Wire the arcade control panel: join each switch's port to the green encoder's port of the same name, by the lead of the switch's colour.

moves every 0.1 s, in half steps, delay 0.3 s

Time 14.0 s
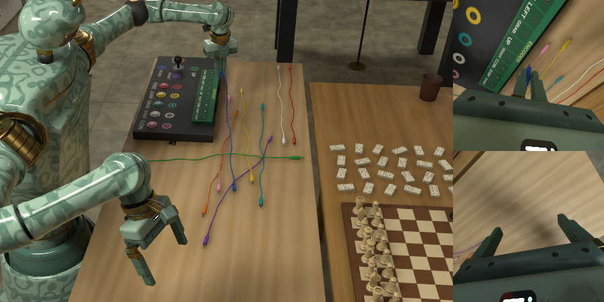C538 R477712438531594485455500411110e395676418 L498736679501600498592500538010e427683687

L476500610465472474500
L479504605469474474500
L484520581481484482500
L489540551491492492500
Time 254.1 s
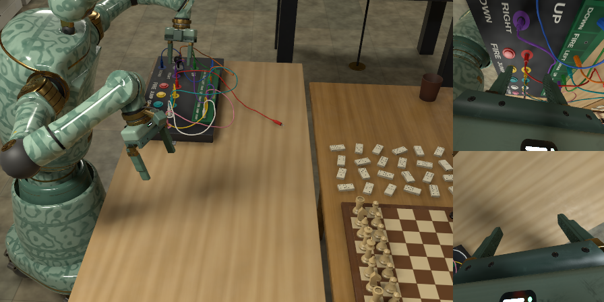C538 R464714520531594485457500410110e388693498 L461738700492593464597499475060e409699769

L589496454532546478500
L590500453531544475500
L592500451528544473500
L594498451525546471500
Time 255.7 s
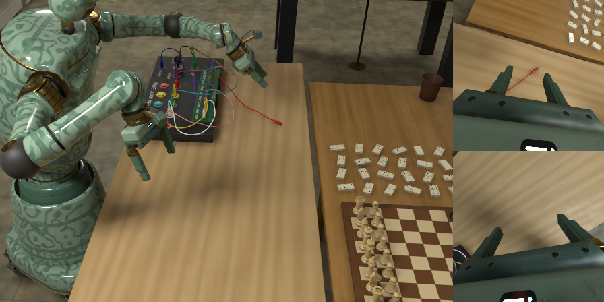C538 R464714520531594485457500410110e388693498 L541735656570571493490500400060e457711714

L508588488491530474500
L502572494496518485500
L501550496
L499526497
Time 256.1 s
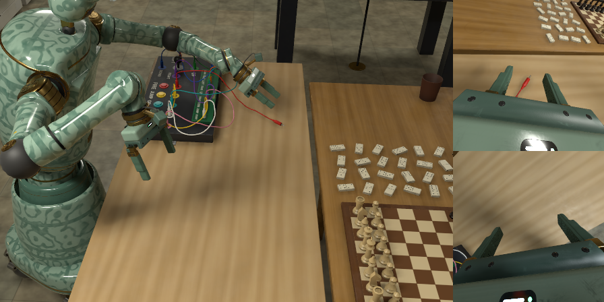C538 R464714520531594485457500410110e388693498 L547751651579554470465500406060e454722718

L497508501498500499500
hold
hold
Le503492502
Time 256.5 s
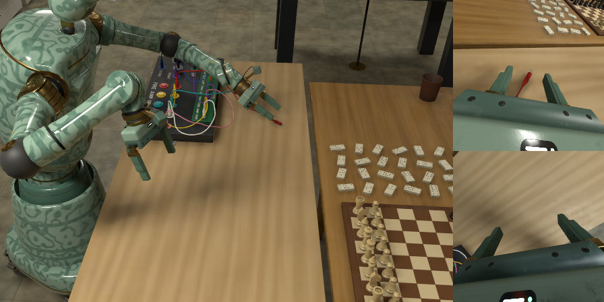C538 R464714520531594485457500410110e388693498 L547760650579550465460500408060e451729719

L499498497e508476503
Le511460505
Le513454506
Le512454503
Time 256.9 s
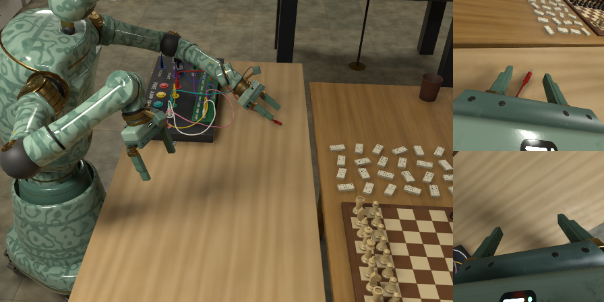C538 R464714520531594485457500410110e388693498 L547760650580550465460500408060e451728719

Le512452501
Le509452497
Le508462496
hold
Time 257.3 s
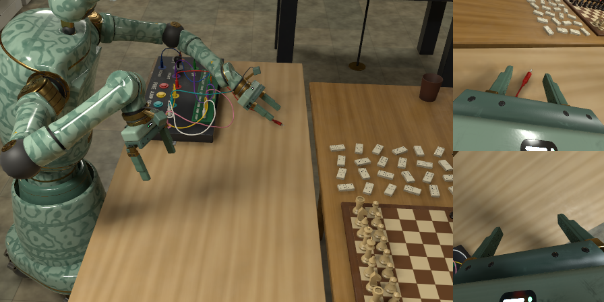C538 R464714520531594485457500410110e388693498 L547760650580549465460500408060e454719720

hold
hold
hold
L499500502500500500468
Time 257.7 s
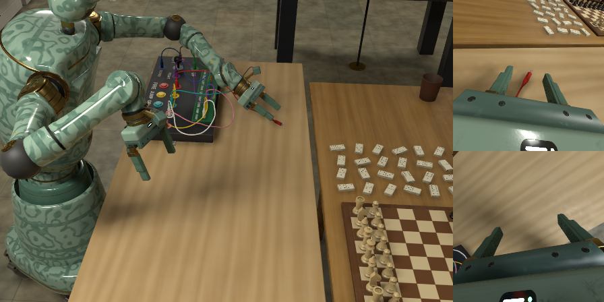C538 R464714520531594485457500410110e388693498 L547760650580550465460500408060e456712719

L502506501
L502510501
L502510501
L502508501
L502508501
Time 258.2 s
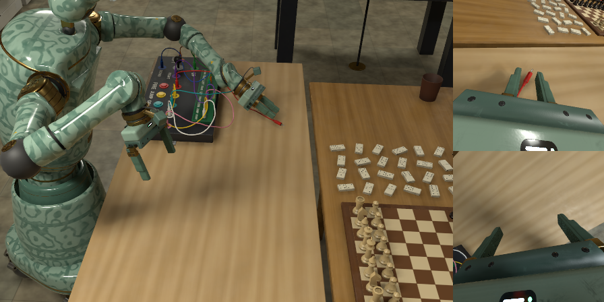C538 R464714520531594485457500410110e388693498 L548761650579550465460500408028e456712719

L501508498
L502508497
L504508498
L504508498
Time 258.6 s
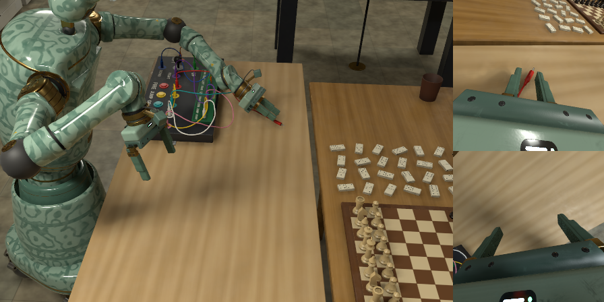C538 R464714520531594485457500410110e388693498 L548764650580550465460500408028e456714718

L502508497
L502508497
L504506498
L504506498
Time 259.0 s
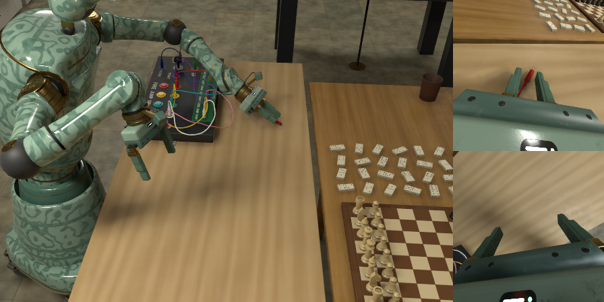C538 R464714520531594485457500410110e388693498 L549766650579550465460500408028e456715717

L502506497
L502506497
L502506497
L499498502
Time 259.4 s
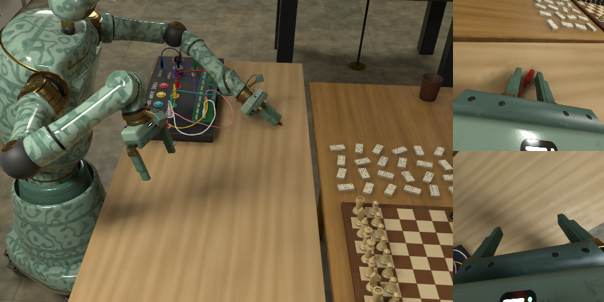C538 R464714520531594485457500410110e388693498 L550768649580550465460500408028e456716715

hold
hold
hold
hold
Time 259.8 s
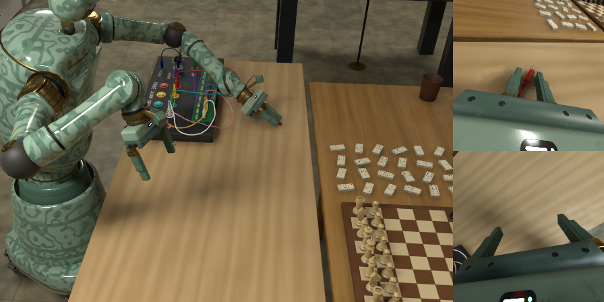C538 R464715520531594485457500410110e388693498 L550768649580550465460500408028e456717714

hold
L498500499500500500472
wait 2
L499500502
hold
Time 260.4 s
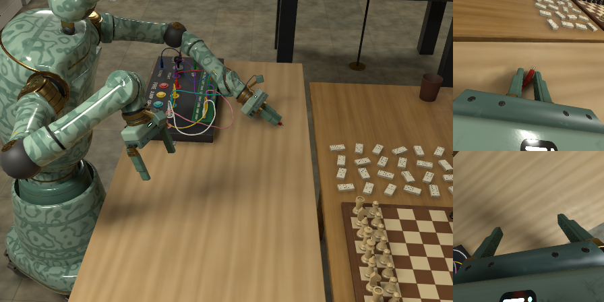C538 R464714520531594485457500410110e388693498 L550768649580550465460500408010e456717714

hold
hold
L499472502501498503500
L498444503502492504500
L497430508503476509500
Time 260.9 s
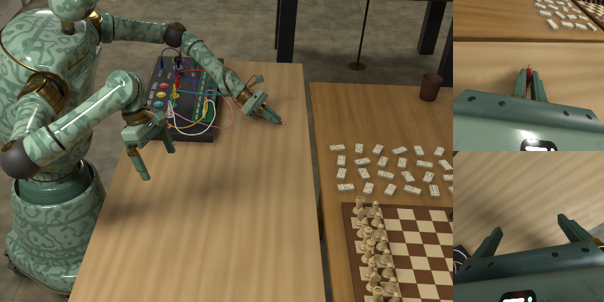C538 R464714520531594485457500410110e388693498 L550768649580549465460500408010e456717715

L494430513505460518500
L493436514506450523500
L490442515503446524500
L489444517500446524500
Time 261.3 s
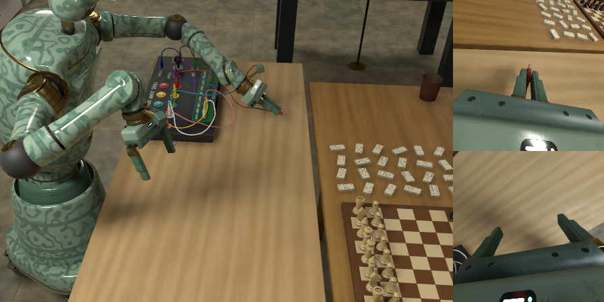C538 R464714520531594485457500410110e388693498 L550757650580555476472499404010e457709715

L487444515499446526500
L484444516497446525500
L479446517494446523500
L473450522490446522500
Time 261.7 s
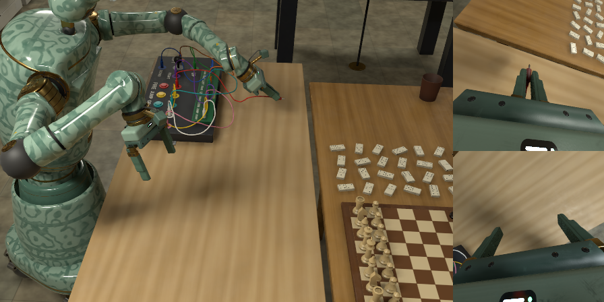C538 R464714520531594485457500410110e388693498 L548744654572569508511500401010e460699705

L466454528490446522500
L460462531488446521500
L455470534485446519500
L451478539483446518500
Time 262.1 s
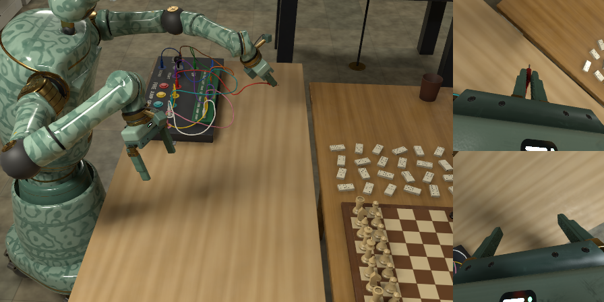C538 R464714520531594485457500410110e388693498 L543733658551581529549500413010e460692690

L449488540482444516500e498482511
L449494540480444515500e499484530
L450498538478446511500e503488553
L448500537476446510500e500486568
